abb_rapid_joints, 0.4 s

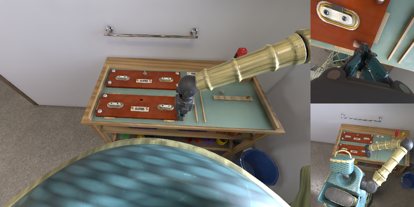R joints 112 26 51 130 -93 -55 87, 506 -33 59, 0 0 -100, 17 -99 0, 0. Torso joints 660. Base. Camera 120 16 697, 55 13 -82, 22 -97 0
MoveAbsJ [111.9,26.5,50.5,130.0,-92.5,-55.3,87.4], vmax, fine, tool0;
g_MoveTo 0.0;
Set_torso [660.3];
Set_base [0.0,0.0,0.0];

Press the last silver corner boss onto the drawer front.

MoveAbsJ [111.0,26.1,49.8,129.5,-93.7,-54.7,87.9], vmax, fine, tool0;
g_MoveTo 0.1;
